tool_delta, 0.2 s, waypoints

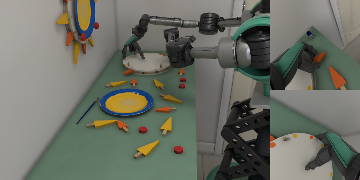R -21 568 1496, 18 98 -8, -88 20 43, 96, tips 16 -12 123, 24 108 123, 7 108 125, -10 40 66, -21 39 60. L 219 581 1430, 1 100 1, -35 1 -94, 23, tips 17 -28 124, 25 -67 125, 5 -66 125, -10 -42 56, -22 -42 51. Base. Camera 603, -1 46 89, 100 3 0

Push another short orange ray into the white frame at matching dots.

R498495502500500500498t500500501i499496501m500498500r500500499l500500500 L489504501500500500485t499472490i497514496m500514494r500499500l501501501 B500500500
